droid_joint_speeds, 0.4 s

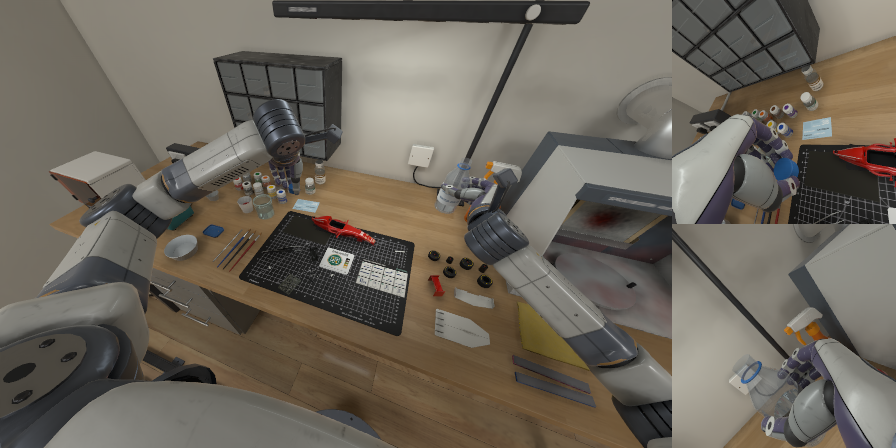R joints 48 33 -52 110 -5 -66 141, 678 -102 224, 74 62 -26, 64 -77 0, 48, tips 16 12 124, 21 75 125, 4 75 125, -13 74 121, -27 70 109. L joints 68 53 -52 115 46 -109 76, 552 297 205, 1 0 -100, -83 -56 -1, 20, tips 15 -31 124, 21 -65 125, 4 -67 125, -12 -61 122, -27 -62 109. Torso joints 604. Base. Head 20 45. Camera 126 28 558, 66 24 -71, 34 -94 0

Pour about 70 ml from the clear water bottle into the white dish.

[0.00, 0.00, 0.00, 0.00, 0.00, 0.00, 0.00, 0.66, 0.000, 0.000, 0.000, 0.000, 0.000, 0.000, 0.000, 0.000, 0.000, 0.000, 0.000, 0.000, 0.000, 0.000, 0.000, 0.02, 0.02, -0.01, 0.01, 0.03, 0.00, 0.03, 0.94, 0.000, 0.000, 0.000, 0.000, 0.000, 0.000, 0.000, 0.000, 0.000, 0.000, 0.000, 0.000, 0.000, 0.000, 0.000, 0.000, 0.000, 0.000, 0.000, 0.00, 0.00]
